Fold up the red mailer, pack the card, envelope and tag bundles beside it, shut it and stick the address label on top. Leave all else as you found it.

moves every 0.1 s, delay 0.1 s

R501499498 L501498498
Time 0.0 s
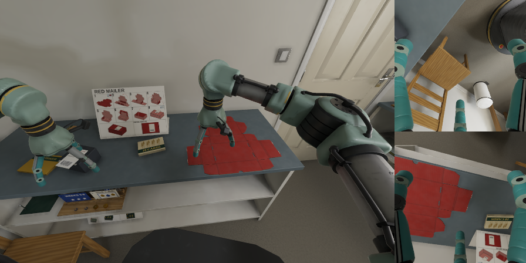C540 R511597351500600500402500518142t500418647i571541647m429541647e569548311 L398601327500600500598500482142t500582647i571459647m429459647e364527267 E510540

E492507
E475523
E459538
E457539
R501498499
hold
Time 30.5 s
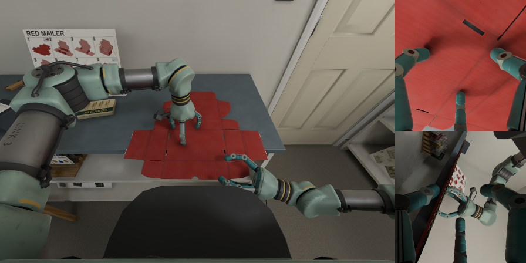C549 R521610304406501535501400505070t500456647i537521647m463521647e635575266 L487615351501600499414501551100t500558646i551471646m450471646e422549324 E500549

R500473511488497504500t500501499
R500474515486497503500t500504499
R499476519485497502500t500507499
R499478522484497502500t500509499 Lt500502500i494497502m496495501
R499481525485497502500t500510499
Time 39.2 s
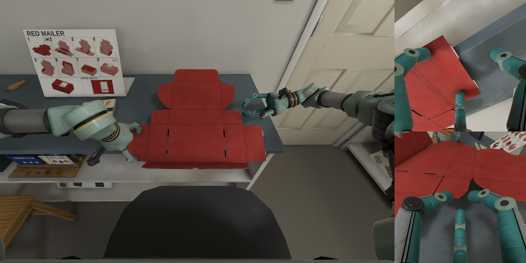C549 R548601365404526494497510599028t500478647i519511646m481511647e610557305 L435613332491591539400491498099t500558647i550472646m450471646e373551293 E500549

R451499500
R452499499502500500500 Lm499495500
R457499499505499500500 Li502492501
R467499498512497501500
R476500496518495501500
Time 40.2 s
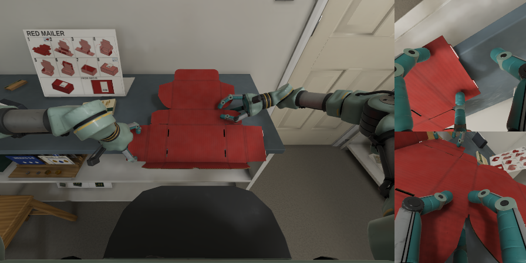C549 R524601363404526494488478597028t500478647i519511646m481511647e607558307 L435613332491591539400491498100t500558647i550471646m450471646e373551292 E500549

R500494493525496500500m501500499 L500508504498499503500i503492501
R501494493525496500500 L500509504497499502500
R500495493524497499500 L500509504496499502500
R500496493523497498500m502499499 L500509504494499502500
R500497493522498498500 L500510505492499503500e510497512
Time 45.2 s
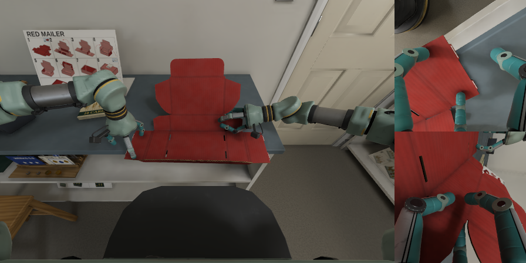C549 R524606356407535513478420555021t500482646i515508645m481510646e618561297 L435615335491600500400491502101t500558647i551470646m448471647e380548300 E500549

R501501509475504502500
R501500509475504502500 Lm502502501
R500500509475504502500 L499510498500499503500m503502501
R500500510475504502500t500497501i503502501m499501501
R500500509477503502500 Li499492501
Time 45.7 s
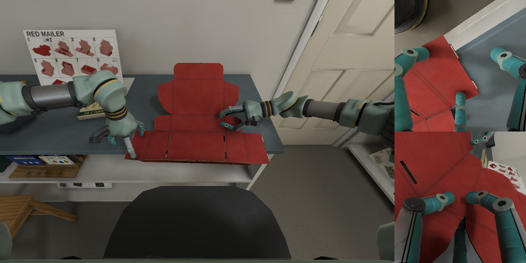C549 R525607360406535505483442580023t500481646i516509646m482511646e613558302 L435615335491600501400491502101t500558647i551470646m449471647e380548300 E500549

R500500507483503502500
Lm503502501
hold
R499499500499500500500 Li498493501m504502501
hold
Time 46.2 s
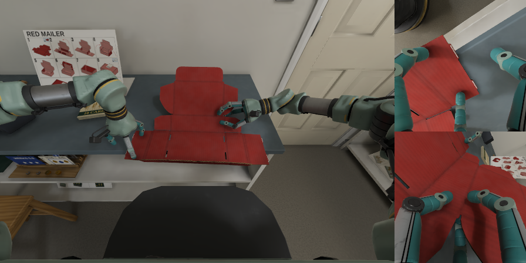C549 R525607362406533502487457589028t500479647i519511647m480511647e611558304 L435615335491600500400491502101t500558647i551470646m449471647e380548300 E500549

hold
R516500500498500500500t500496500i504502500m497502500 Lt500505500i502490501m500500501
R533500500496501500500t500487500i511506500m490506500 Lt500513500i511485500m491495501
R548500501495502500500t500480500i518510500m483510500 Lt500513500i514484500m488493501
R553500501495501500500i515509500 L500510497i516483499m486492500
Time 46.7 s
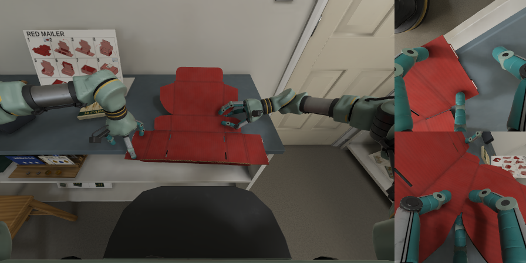C549 R530607362406533501487460591042t500470647i525514647m475515647e613558302 L435615335491600500400491502108t500567647i552469647m449470647e380548300 E500549

R550500501t500491500 Li517483497m486492499
R544499500500499500500 L500510496i516485495m488493498
R535499500504497499500 L500501497i510492496
R526499500509494499500 L500489499i498507500m493494498
R517499501514492499500 L502470500i494511502
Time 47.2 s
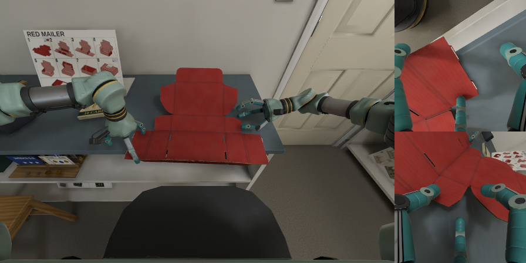C549 R548607362406533501486460591069t500458647i537521647m463521647e616559299 L435615334490599502401490501139t500572647i570453645m433463647e380548300 E500549

R509499499519490498500 L506451499i494509501m501500499
R505498497522489498500 L511442496499502501500m505503501
R503498497523489498500 L518443494499504500500i498502500m506503501
R502498498523488498500 L530457492498508498500
R501499499523488498500 L541472490497512497500
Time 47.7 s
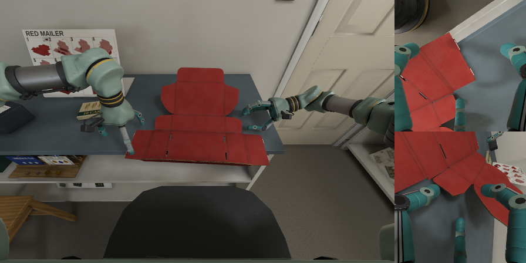C549 R552607362407536497474440575070t500458647i537522647m463521647e616559298 L439598333488599501401488504129t500572647i562464646m436463647e384537301 E500549

R500500499523488498500 L550487487497516496500
R501499498523488498500 L555495484496518495500
R501499498524488498500 L558499482496519495500e537501526
R501498498524488498500e497499503 L559500482496520494500e540502526
R501498498524488499500 L560501482496520494500
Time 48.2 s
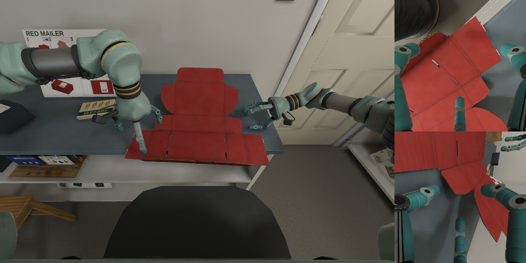C549 R552607361409540494463423551070t500458647i537522647m463521647e616559299 L456593329493600498403494523128t500572647i562464646m437463647e393535308 E500549

R501498498523488498500 L559501483496520494500
R501498498523489498500 L553507484497518495500
R501499498523489498500 L545514486497515495500
R501499498524489498500 L531526490498510497500
R500499498524488498500 L517535494
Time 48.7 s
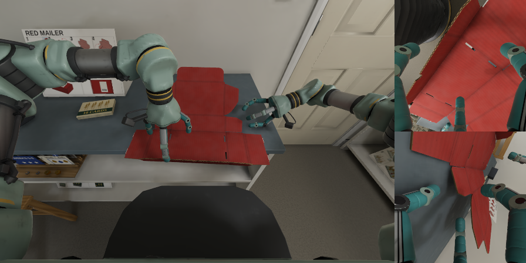C549 R553607361411545493455412515070t500458647i537522647m463521647e616558298 L480595322499600494412502548128t500572647i562464646m437463647e411538318 E500549

R500498498523488498500 L507530497
R500498498523488498500 L501519498500501499500
R500498498523488498500
R501498497523488498500
R501499497523488498500
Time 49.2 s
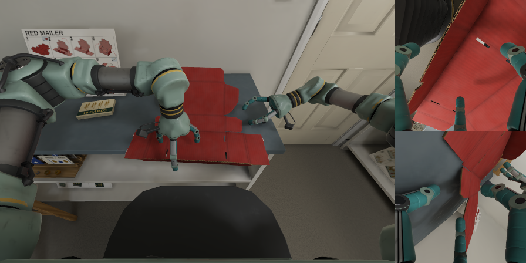C549 R553607361413549494453414479070t500458647i537522647m463521647e617558297 L483604321500600493414503551128t500572647i562464646m437464647e413544319 E500549

R501499498523489498500
R500499498524489498500
R500499498523489498500
R498499497522489498500
R493499497520490499500
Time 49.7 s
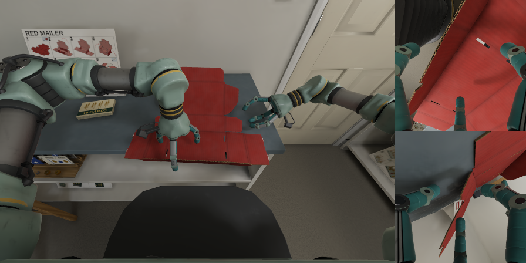C549 R554607360415553497456427447070t500458647i537522647m463521647e619558295 L483604321500600493414504551128t500572647i562464646m437464647e413544319 E500549

R482501495515492499500
R473502494
R475502495
hold
hold
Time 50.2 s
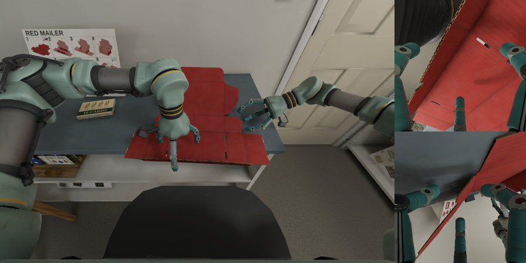C549 R548608359416555498461437433070t500458647i537522647m463521647e619559295 L483604321500600493414504551128t500572647i562464646m437464647e413544319 E500549

hold
hold
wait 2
R498498498
R497497497e498497502
hold
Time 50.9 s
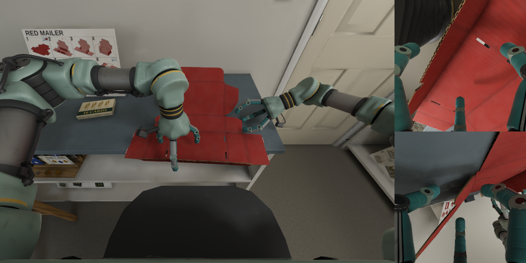C549 R546608359416555498460437433070t500458647i537522647m463521647e619559295 L483604321500600493414504551128t500572647i562464646m437464647e413544319 E500549

hold
hold
hold
L500510501500502500500
L501521503500504500500
L501528504
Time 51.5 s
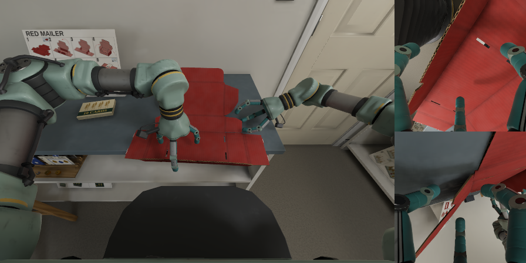C549 R546609359416555498460437433070t500458647i537522647m463521647e619559295 L483606321500600493415504552128t500572647i562464646m437464647e413546320 E500549

R498499498 L500527504499504500500
R490499489501503500500 L500522503
R481498480500505500500 L499519502498501500500
R478492472499505501500 L499517501
R480485470497502503500 L499517501498500500500
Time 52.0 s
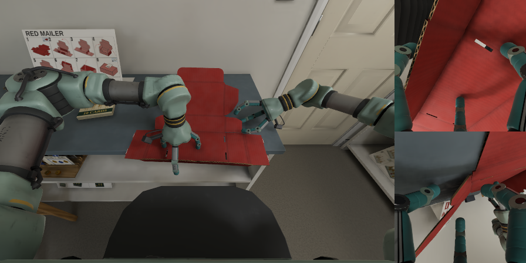C549 R543609356416555501458437434070t500458647i537522647m463521647e622559292 L483615323500600492417504555128t500572646i562464646m438463647e414551320 E500549

R485478472494501504500 L498517501m500501500
R486476474490500504500 L498517501
R483475478486501503500 Lt500499501
R476477480483503502500 Lt500499501
R469480484482508501500
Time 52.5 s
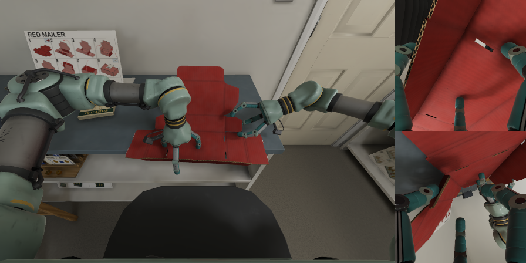C549 R537601346414551497460429442071t500456647i537522647m463521647e624556291 L483616324500600495416503555128t500573646i562464646m438463646e414551322 E500549

R464485488482512499500
R461491494487514498500e490484511 Lm499502502
R460496499492513497500t500502499 Lm499503502
R462501504498510496500
R465505507501507496500 Lt500499502m498503502
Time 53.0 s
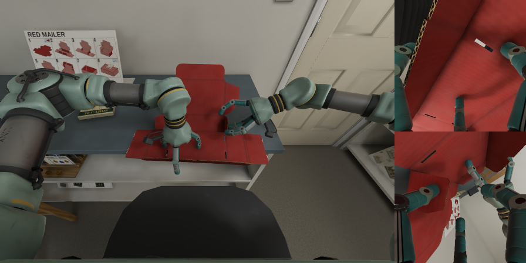C549 R523596343414552501452421463070t500457646i537522647m463521647e621550295 L484616325500600495416503555128t500572646i562464646m438463646e414551322 E500549

R470509509504505496500 Lm498504502
R476509508504503497500
R494503503502500499500 Lt500499501
R514494497498498502500
R532491495494498504500t500500501
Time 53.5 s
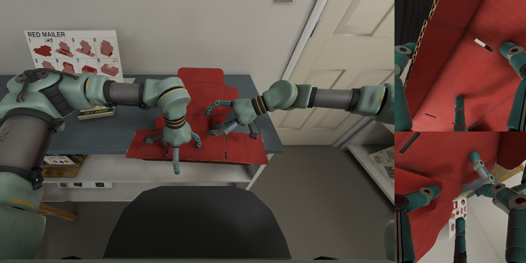C549 R514599346417555507446424463069t500458646i537522647m463521647e616548300 L484616325500600495416503555128t500572647i562464646m438463647e414551322 E500549

R541492495490499503500t500499501 Lm497505501
R539498496488499501500
R533502494487500499500 Lm497505500
R519506485487499498500
R507507476488499497500
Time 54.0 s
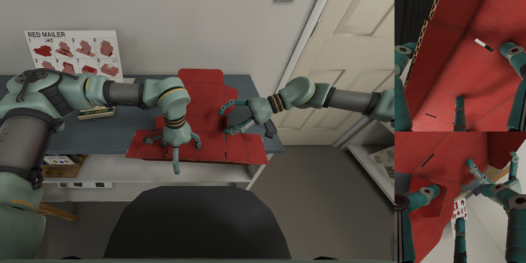C549 R527597343415553500449419471070t500457647i537522647m463521647e622550293 L484616325500600495416503555128t500572647i562464646m438463647e414551322 E500549

R494507470488498496500
R486507471490498496500 Lm497505501
R479508477491499496500 Lt500498500
R474508486492499496500
R471508494493500496500
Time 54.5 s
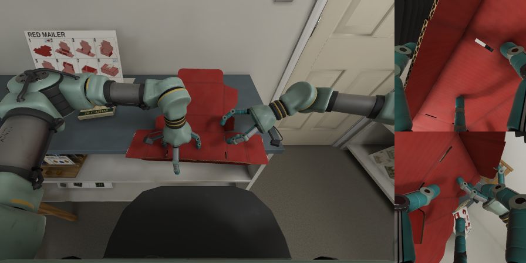C549 R526600332418556490446418483070t500457647i537522647m463521647e622549293 L484616325500600495416503555128t500572646i562464646m438463646e414551322 E500549

R469508501494501496500 Lm497506501
R473508503496501497500
R478510504497501498500
R486512503 Lt500497502
R491513502 Lm497506501
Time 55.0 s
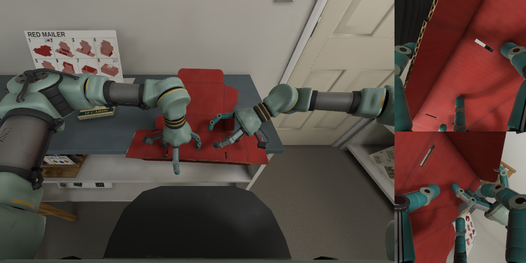C549 R516603332420559486442419489070t500457647i537522647m463521647e616548300 L484616324500600495417503555128t500572646i562464646m438463646e414551322 E500549

R496514501
R498513501
R499510501 Lm496507501
hold
Rt500497500
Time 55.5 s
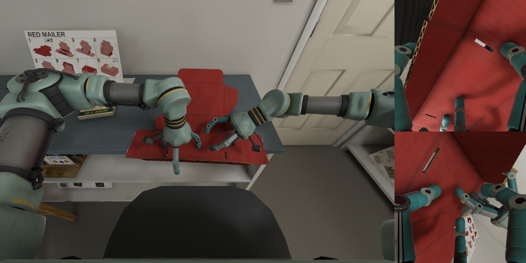C549 R514608332420559486442419489068t500460646i537522647m463521647e614551302 L484616324500600495417503555128t500573647i562464646m438464646e414551322 E500549

Rt500495501
R499502501499500500500t500494501
Rt500493501
Rt500492501 Lt500496501
L498515502
Rt500491501 L498509502495500501500
R499502500500500500500t500490501 L499503502496500501500t500496502
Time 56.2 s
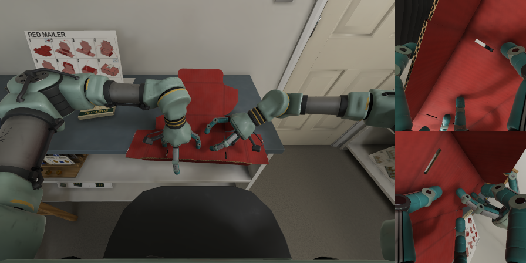C549 R514609333421559486442419490067t500461646i537522647m463521647e614551302 L484616325500600495417503555128t500573646i562464646m437464647e414551322 E500549

L499497503497500501500
R499502500t500489502 L500493504498500500500
Rt500488502 L500492508m500504501
Rt500486502 L500493512t500499500m502500500
L500497514t500502499m503496500
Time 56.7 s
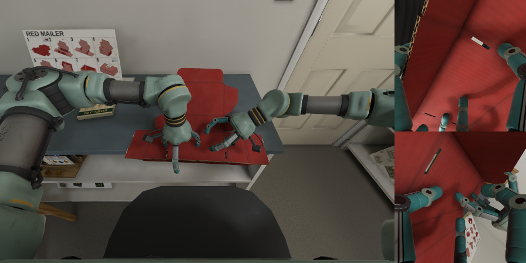C549 R514608331421559485442419490067t500461646i537522647m463521647e614550300 L484614325500600494417503555126t500569648i562464646m434470647e414549320 E500549

Rt500485502 L500502513499500500500t500503498m503495499
L500508509498500500500
Rt500485501 L500512505
Rt500484501 L500515502498500500500t500501500i499501501m500499500
L500516501498500500500m500499500
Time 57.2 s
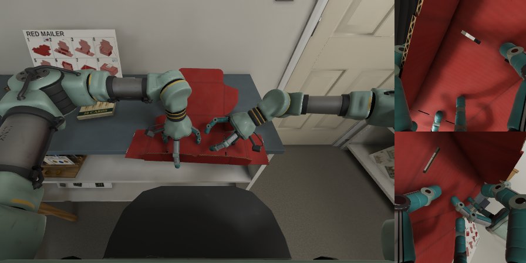C549 R514608332421559486442419490068t500459646i537522647m463521647e614550301 L484615329500600492417505555128t500572646i563463646m438465646e415550321 E500549

Rt500484501 L500517501
Rt500484501 L499517501m500498500
Lt500500501i497501502
Li496501502m499498501
Rt500484501 Li495502502
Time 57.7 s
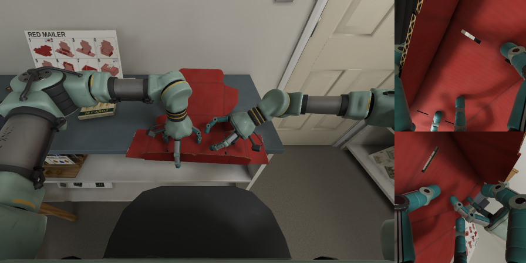C549 R514608333421559486442419489069t500458646i537522647m463521647e614550302 L484616331500600493416504555129t500572646i565463646m439464646e416551322 E500549

hold
L499517500i495502502
R503499499t500474499i507504500m493504500 Lm498499501
R507489497t500465497i513507500m487508500 Li495502501
R519481495499502503500t500463496i512507500
